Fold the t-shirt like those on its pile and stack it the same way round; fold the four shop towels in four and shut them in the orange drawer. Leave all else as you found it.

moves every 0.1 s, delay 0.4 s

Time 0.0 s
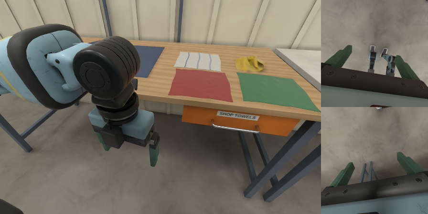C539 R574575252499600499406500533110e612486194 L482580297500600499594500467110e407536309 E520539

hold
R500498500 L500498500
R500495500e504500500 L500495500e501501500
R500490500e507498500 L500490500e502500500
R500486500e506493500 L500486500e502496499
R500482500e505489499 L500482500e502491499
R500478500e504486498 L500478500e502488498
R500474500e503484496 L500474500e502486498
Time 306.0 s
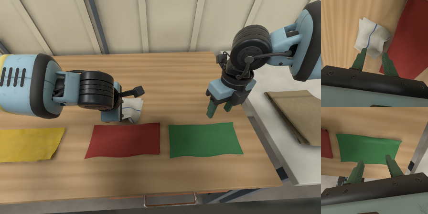C550 R545596319500600500594500534055e611519285 L464606329497588548505548412041e394538284 E497550

R481500505501518500500 L500501499496500499500
R481500505501518500500 L499501499496501499500
R481499506500517501500 L498500500496501499500
R481500506500517501500 L497500500496500499500
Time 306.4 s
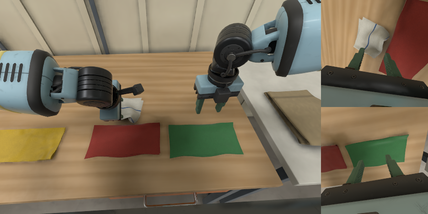C550 R537596321500600500600500507055e603517289 L464606329498590545506545411050e394538284 E497550

R481500506500518500505 L497500500496500499500
R481500505500518500500 L497501500495500499500
R480500505500517500500 L497501500495500498500
R479501506500517501500e480498505 L496501501495500498500
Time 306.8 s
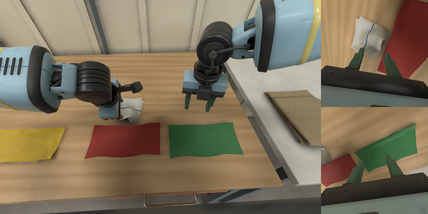C550 R528596323500600500598500480055e595516293 L464606329500592539506539408050e393538283 E497550

R477502507500518502500e479499505 L495501501495500499500
R476503507500518502500e479501505 L495501501495501499500
R476504507499517502500e477504506 L494500502495501498500
R476505507499517502500 L493501502494500498500
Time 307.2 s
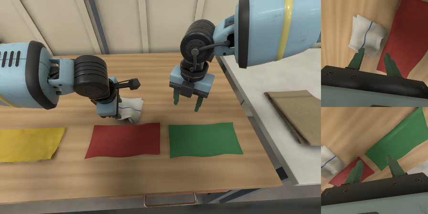C550 R520596325500600499589500455060e586516296 L462606329501595532506532406050e392538283 E497550

R475505507499518502500 L493501502494500499500
R475506508500518501500 L493501503494500499500
R476508507500517501500 L492501503494500499500
R476509507499517502500 L491502504495500499500e499498499
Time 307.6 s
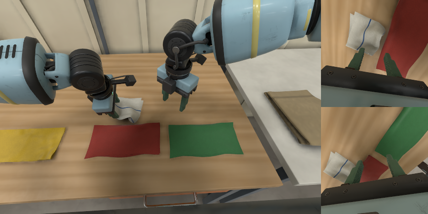C550 R509597328498600499574501432060e576516298 L460606329504597525506525403050e390538282 E497550

R476509508499517502500 L491502505495501498500
R476509508500517502500 L490501505494501498500
R476510508500518502500 L490502505494500499500
R476511508500518502500 L490501506495500499500
